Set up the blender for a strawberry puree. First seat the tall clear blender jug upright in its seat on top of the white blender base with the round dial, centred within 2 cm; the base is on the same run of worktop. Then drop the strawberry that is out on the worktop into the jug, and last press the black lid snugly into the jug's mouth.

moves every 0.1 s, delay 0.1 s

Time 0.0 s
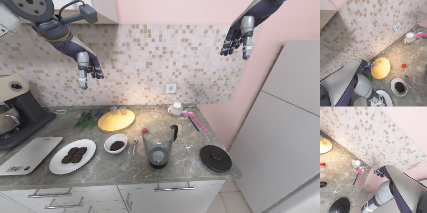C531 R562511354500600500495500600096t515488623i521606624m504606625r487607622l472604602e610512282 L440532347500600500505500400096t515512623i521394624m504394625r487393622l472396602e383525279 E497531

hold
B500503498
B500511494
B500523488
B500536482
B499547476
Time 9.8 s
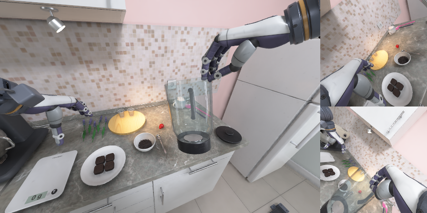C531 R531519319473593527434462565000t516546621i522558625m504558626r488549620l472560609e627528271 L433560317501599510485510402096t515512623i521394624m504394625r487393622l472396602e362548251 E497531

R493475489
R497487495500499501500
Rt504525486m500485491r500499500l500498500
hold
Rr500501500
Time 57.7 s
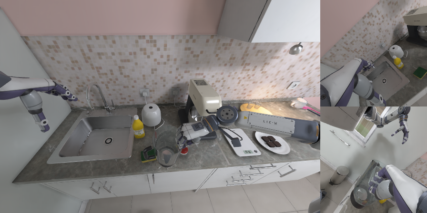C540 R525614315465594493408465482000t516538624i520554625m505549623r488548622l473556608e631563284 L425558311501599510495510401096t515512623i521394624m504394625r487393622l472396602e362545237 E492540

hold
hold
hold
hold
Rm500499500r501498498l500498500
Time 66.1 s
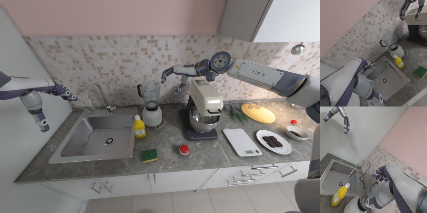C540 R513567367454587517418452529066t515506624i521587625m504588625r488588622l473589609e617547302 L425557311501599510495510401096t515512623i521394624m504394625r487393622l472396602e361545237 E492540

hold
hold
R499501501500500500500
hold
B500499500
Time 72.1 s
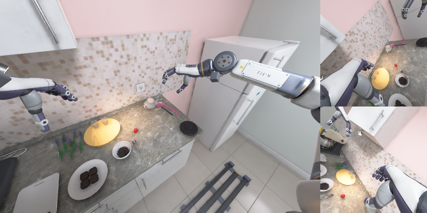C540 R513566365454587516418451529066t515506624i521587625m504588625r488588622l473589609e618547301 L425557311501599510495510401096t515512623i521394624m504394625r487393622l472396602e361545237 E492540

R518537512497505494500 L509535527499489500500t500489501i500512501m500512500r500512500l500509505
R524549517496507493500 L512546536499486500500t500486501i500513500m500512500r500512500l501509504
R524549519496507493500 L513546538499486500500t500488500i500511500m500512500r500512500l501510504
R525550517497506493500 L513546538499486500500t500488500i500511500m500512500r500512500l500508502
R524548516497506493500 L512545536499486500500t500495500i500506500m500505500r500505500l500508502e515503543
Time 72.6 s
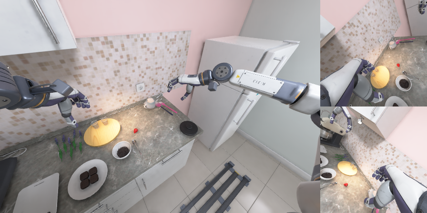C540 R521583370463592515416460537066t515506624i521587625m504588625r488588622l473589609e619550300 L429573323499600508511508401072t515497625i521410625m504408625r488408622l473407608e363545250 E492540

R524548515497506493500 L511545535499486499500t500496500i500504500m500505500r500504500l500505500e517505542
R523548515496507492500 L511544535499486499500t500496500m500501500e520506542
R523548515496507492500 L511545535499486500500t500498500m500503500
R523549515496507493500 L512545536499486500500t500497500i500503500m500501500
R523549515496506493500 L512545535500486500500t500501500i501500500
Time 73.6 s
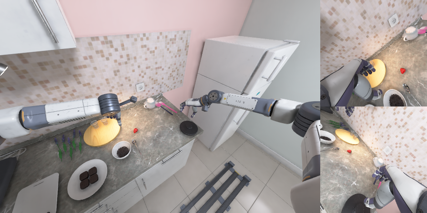C540 R546631385489599507420487559066t515506624i521587625m504588625r488588622l473589609e615561305 L440617358498600503556503417056t515489624i521418625m504417625r488417622l473415609e386557290 E492540

R523549514495507493500 L513547534500486499500e539527526
R522547513496507493500 L512547534500486499500e541528523
R515530509 L512546533499486499500e544529520
R506512503499502498500 L512546533499486499500e549529518
R501500500 L513545533499486499500
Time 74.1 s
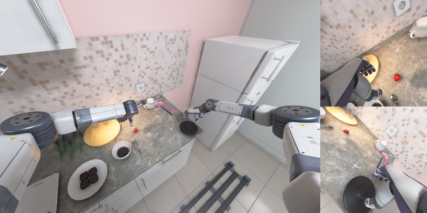C540 R557654391500600500426500568066t515506624i521587625m504588625r488588622l473589609e608570310 L446641374499600501574501433056t515489624i521418625m504417625r488417622l473415609e406571302 E492540

L512543531500487500500
L508528519500491500500
L503511508
L499500502
hold
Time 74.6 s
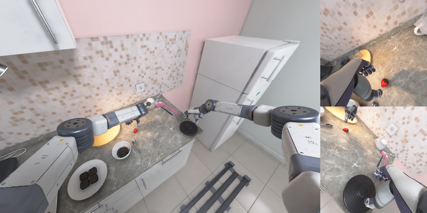C540 R557654391500600500427500568066t515506624i521587625m504588625r488588622l473589609e607570310 L451658386500600499585499448056t515489624i521418625m504417625r488417622l473415609e427583307 E492540

hold
hold
hold
R501502502
hold
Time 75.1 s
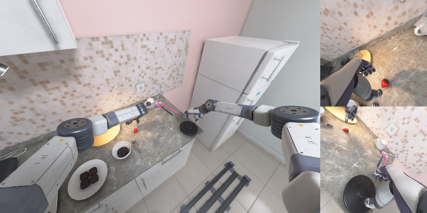C540 R557654391500600500427500568066t515506624i521587625m504588625r488588622l473589609e607570311 L451658386500600499585499447056t515489624i521418625m504417625r488417622l473415609e427583307 E492540

hold
hold
hold
hold
Rt500502500i500498500r500496500l500497501 L500509500t500499500i500501500r500504500l500504500
R500502500t500509500i500495500m500498500 L500519500t500494500i500503500m500502500
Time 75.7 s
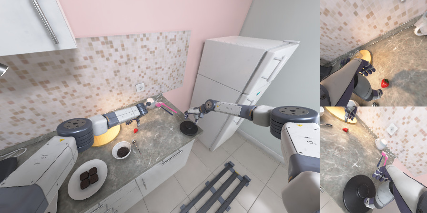C540 R557654392500600500427500568066t515506624i521587625m504588625r488588622l473589609e607570311 L451658386500600499585499447056t515489624i521418625m504417625r488417622l473415609e427583307 E492540

R500512500t500504500i500497500m500496500 L500526500t500496500i500504500m500504500
R500524500t500508500i500495500m500497500 L500525501t500497500i500502500m500502500
R500531500t500498500i500500501m500498500 L500525501i500501500m500502500
R500532500t500498500 L500525501
R500530500i500502500 L501525500
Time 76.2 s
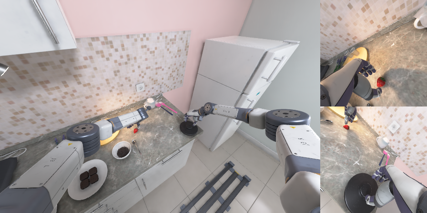C540 R557662392500600499427500568054t515514624i521582625m504584625r488584622l473586609e605575312 L450669386500600499585499447049t515485624i521421625m504420625r488421622l473419609e433589306 E492540

R500529499 L500523500m500501500
R500518499 L500515500
R500508500
R500500501
Rt500505500i500495500m500495500r500495500l500496500 Lt500495500i500505500m500505500r500505500l500506500
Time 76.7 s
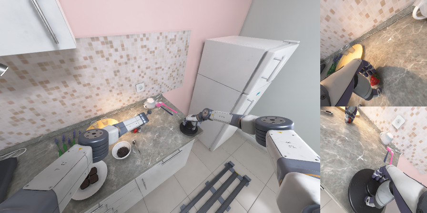C540 R557673391500600500427500568058t515511624i521583625m504584625r488584622l473586610e601583312 L451678386500600499585499447048t515484625i521421625m504422625r488421622l473419609e439594305 E492540

hold
R500500500t500505500i500495500m500495500r500495500 Lt500495500i500505500m500505500r500505500l500506500
Rt500504500i500495500m500496500r500495500l499497500 Lt500496500i500505500m500505500r500505500l500506500
Rt500499500i500495500m500496500r500495500l499497500 Lt500496500i500505500m500505500r500505500l500505500
Ri500495500m500501500r500495500l500497500 Lt500496500i500505500m500505500r500505500l500505500
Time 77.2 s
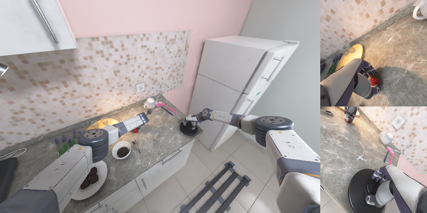C540 R557673392500600500427500568048t515515624i521578625m504578625r488578622l473582610e601583312 L451678386500600499585499447036t515479625i521428625m504428625r488427622l472427609e439594305 E492540

Ri500495500r500495500l500497500 Lt499495500i500505500m500505500r500505500l500505500
Ri500495500r500495500l500497500 Lt499498500i500501500m500505500r500505500l500505500
Rt500509499i500497499m500497500r500498500l500494500 Lt500501500m500503500r500505500l500505500
Rt502525496i499491498m500493499 Lt501494499i500504499m500501499r500505500l500503500
Rt503539490i499483496m500489498 Lt501493498
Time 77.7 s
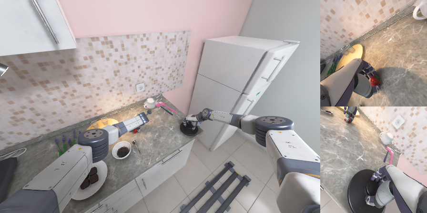C540 R557673392500600500427500568048t515513624i521573626m504579625r488571622l473577610e601583312 L451678386500600499585499447029t515476625i521431626m504434626r488434622l472434609e439594305 E492540

Rt504538488i499479494m500490497
Rt504538487i499476493m500486496r500498500l500498500 Lm500502499r500501500
Ri499475493r500496500l500497500 Lt500495499
Rr500494498
Rr500494498
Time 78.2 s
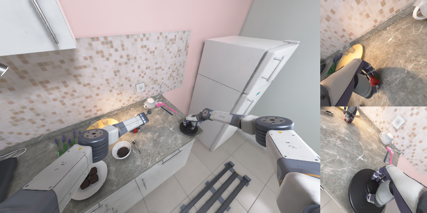C540 R557673392500600500427500568042t515519624i521574625m504577625r488570622l473571610e601583312 L451678386500600499585499447027t516475624i521432626m504433625r488439622l472437609e439594305 E492540

hold
hold
hold
Lm500502500
R499500500 Li500504499
Rt502538487i499475493r501497499
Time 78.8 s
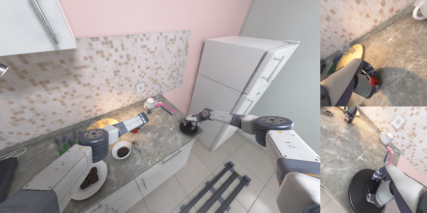C540 R557673392500600500427500568042t516519624i521574625m504577625r487569621l473570610e601583312 L451678386500600499585499447027t515475624i521432626m504433625r488439622l472437609e439594305 E492540

hold
hold
R500479500 L500477500t500494499e483484506
R500458500 L500455499e468471508
R500443500501499500500 L499442494500503500500i499504499m500502499e457464507
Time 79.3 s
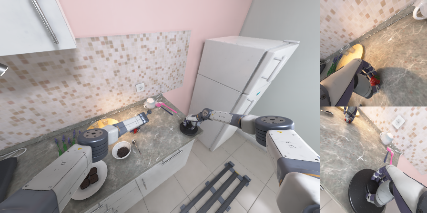C540 R556671391500600499427500568042t516518624i521574625m504577625r488569621l473570610e602581312 L451676386500600499585499447027t515475624i521432625m504434626r488439622l472437609e437593305 E492540

R499444496501499501500 L500447484499506499500
R499444493501498502500 L501454471498512498500
R498446490502498503500 L501461460498517498500
R497447489502497503500 L501465452497520498500e443475482
R496447488502497503500 L502465450497520497500e450474481
